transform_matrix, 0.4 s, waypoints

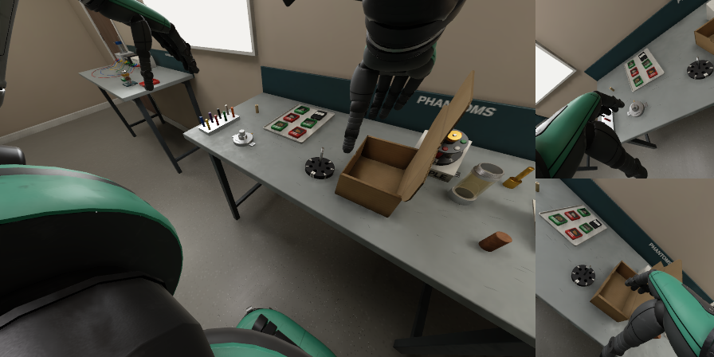R 423 66 1134, 0 1 -100, 100 0 0, 96, tips 15 -12 123, 21 106 124, 4 106 125, -13 107 122, -28 104 102. L 373 456 1187, 0 1 -100, -100 0 0, 96, tips 15 12 123, 21 -106 124, 4 -106 125, -13 -107 122, -28 -104 102. Base. Head 33 40. Camera 124 38 1294, 56 42 -72, 54 -84 -7
right matrix: 0.001 1.000 0.001 0.423 1.000 -0.001 0.008 0.066 0.008 0.001 -1.000 1.134; gripper: 0.096; thumb: 0.015 -0.012 0.123; index: 0.021 0.106 0.124; middle: 0.004 0.106 0.125; ring: -0.013 0.107 0.122; little: -0.028 0.104 0.102
left matrix: -0.001 -1.000 0.002 0.373 -1.000 0.001 0.007 0.456 -0.007 -0.002 -1.000 1.187; gripper: 0.096; thumb: 0.015 0.012 0.123; index: 0.021 -0.106 0.124; middle: 0.004 -0.106 0.125; ring: -0.013 -0.107 0.122; little: -0.028 -0.104 0.102
base: 0.000 0.000 0.000
head: 0.576 0.697

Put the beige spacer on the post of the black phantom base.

right matrix: 0.000 1.000 -0.001 0.424 1.000 0.000 0.000 0.074 0.000 -0.001 -1.000 1.132
left matrix: -0.001 -1.000 0.000 0.374 -1.000 0.001 -0.001 0.464 0.001 0.000 -1.000 1.183
base: 0.031 0.081 -0.063
